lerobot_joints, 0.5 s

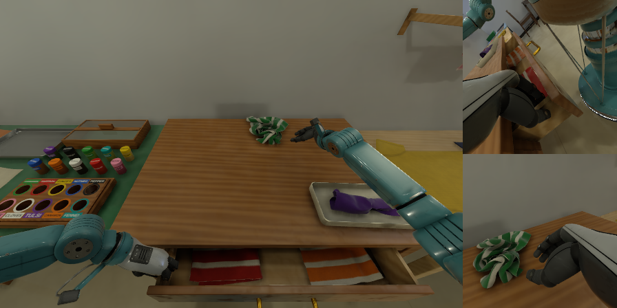R joints 58 36 -42 76 30 -43 89, 735 -262 896, 49 58 -64, 76 -65 0, 26, tips 15 26 124, 21 67 125, 4 67 126. L joints 51 70 -77 130 79 -43 -40, 299 185 769, 0 -1 -100, 0 100 -1, 4, tips 16 -38 124, 22 -57 125, 4 -58 124. Torso joints 247. Base. Head 0 42. Camera 177 0 1308, 74 0 -67, 0 -100 0
{"right_j1.pos": 58.1, "right_j2.pos": 35.8, "right_j3.pos": -42.1, "right_j4.pos": 75.6, "right_j5.pos": 30.4, "right_j6.pos": -42.7, "right_j7.pos": 89.5, "right_grip.pos": 27, "right_thumb_x.pos": 14.7, "right_thumb_y.pos": 26.2, "right_thumb_z.pos": 124.3, "right_index_x.pos": 21.0, "right_index_y.pos": 67.0, "right_index_z.pos": 125.0, "right_middle_x.pos": 4.2, "right_middle_y.pos": 67.3, "right_middle_z.pos": 125.5, "left_j1.pos": 51.0, "left_j2.pos": 70.3, "left_j3.pos": -77.4, "left_j4.pos": 130.2, "left_j5.pos": 79.0, "left_j6.pos": -43.5, "left_j7.pos": -40.2, "left_grip.pos": 5, "left_thumb_x.pos": 16.0, "left_thumb_y.pos": -37.7, "left_thumb_z.pos": 123.6, "left_index_x.pos": 22.4, "left_index_y.pos": -56.8, "left_index_z.pos": 125.4, "left_middle_x.pos": 4.0, "left_middle_y.pos": -57.6, "left_middle_z.pos": 124.5, "t1.pos": 246.9, "forward.pos": 0.0, "left.pos": 0.0, "turn_left.pos": 0.0, "pan.pos": 0.1, "tilt.pos": 42.1}

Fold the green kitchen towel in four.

{"right_j1.pos": 55.0, "right_j2.pos": 29.0, "right_j3.pos": -37.8, "right_j4.pos": 75.9, "right_j5.pos": 14.3, "right_j6.pos": -49.3, "right_j7.pos": 104.9, "right_grip.pos": 27, "right_thumb_x.pos": 14.9, "right_thumb_y.pos": 26.2, "right_thumb_z.pos": 124.3, "right_index_x.pos": 20.9, "right_index_y.pos": 67.0, "right_index_z.pos": 125.0, "right_middle_x.pos": 4.2, "right_middle_y.pos": 67.3, "right_middle_z.pos": 125.5, "left_j1.pos": 51.0, "left_j2.pos": 70.3, "left_j3.pos": -77.4, "left_j4.pos": 130.1, "left_j5.pos": 79.1, "left_j6.pos": -43.5, "left_j7.pos": -40.2, "left_grip.pos": 0, "left_thumb_x.pos": 17.6, "left_thumb_y.pos": -58.0, "left_thumb_z.pos": 115.0, "left_index_x.pos": 20.3, "left_index_y.pos": -41.0, "left_index_z.pos": 118.8, "left_middle_x.pos": 4.3, "left_middle_y.pos": -52.7, "left_middle_z.pos": 122.1, "t1.pos": 246.9, "forward.pos": 0.3, "left.pos": 0.0, "turn_left.pos": 0.0, "pan.pos": 0.1, "tilt.pos": 42.1}
